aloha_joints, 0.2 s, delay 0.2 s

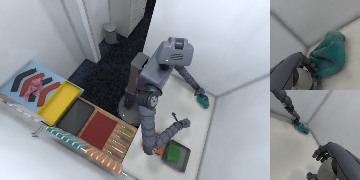R joints 45 43 -84 104 23 -26 36, 482 -56 953, 17 20 -97, 64 72 26, 42, tips 15 18 124, 21 75 125, 4 75 125, -12 76 122, -28 78 109. L joints 18 27 -23 51 -11 -19 57, 596 416 799, 24 8 -97, -92 -31 -26, 10, tips 15 -33 125, 21 -59 125, 4 -58 125, -13 -53 122, -28 -57 109. Torso joints 889. Base. Camera 48 -497 2085, -10 38 -92, 85 51 12
[0.313, 0.476, -0.409, 0.892, -0.194, -0.328, 0.989, 0.11, 0.015, -0.033, 0.125, 0.021, -0.059, 0.125, 0.004, -0.058, 0.125, -0.013, -0.053, 0.122, -0.028, -0.057, 0.109, 0.781, 0.757, -1.462, 1.807, 0.397, -0.449, 0.627, 0.44, 0.015, 0.018, 0.124, 0.021, 0.075, 0.125, 0.004, 0.075, 0.125, -0.012, 0.076, 0.122, -0.028, 0.078, 0.109, 0.889, 0.000, 0.000, 0.000]

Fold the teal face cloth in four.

[0.336, 0.462, -0.407, 0.843, -0.206, -0.304, 0.988, 0.00, 0.015, -0.043, 0.124, 0.021, -0.051, 0.126, 0.004, -0.050, 0.125, -0.013, -0.047, 0.121, -0.028, -0.049, 0.109, 0.784, 0.754, -1.464, 1.803, 0.401, -0.449, 0.625, 0.44, 0.016, 0.018, 0.124, 0.021, 0.076, 0.125, 0.004, 0.075, 0.125, -0.013, 0.076, 0.122, -0.028, 0.077, 0.109, 0.889, 0.000, 0.000, 0.000]
